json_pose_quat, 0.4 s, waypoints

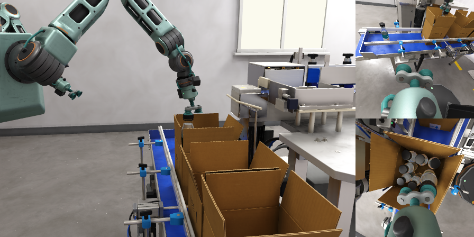R 485 -503 314, 15 -22 -96, -95 24 -20, 0. L 409 85 324, 36 -75 -55, -92 -38 -7, 40. Camera -417 -1115 578, 77 59 -25, 61 -79 0
{"right": {"position": [0.485, -0.503, 0.314], "rotation": [0.007, 0.600, -0.789, 0.133], "gripper": 0.000}, "left": {"position": [0.409, 0.085, 0.324], "rotation": [0.236, 0.725, -0.502, 0.409], "gripper": 0.040}}

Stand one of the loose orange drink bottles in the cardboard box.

{"right": {"position": [0.484, -0.503, 0.255], "rotation": [0.002, 0.599, -0.788, 0.141]}, "left": {"position": [0.409, 0.086, 0.324]}}
